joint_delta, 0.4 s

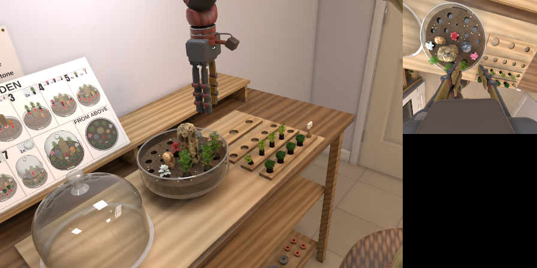R joints 33 15 21 77 1 66 -27, 558 -336 258, 0 1 -100, -10 -99 -1, 46. Torso joints 247. Camera 223 422 644, 38 -77 -51, -92 -39 -9

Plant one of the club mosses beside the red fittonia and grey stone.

R565466553579497406447522
